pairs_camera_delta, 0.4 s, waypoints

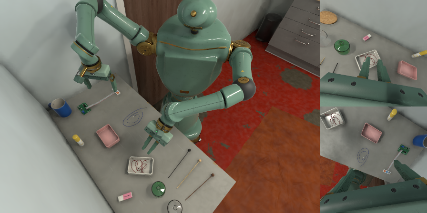R -260 -86 760, 0 57 82, -99 -12 9, 110. L -56 187 742, -53 79 30, -76 -60 25, 20. Camera 876, 0 -57 -82

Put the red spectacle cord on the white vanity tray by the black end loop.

done
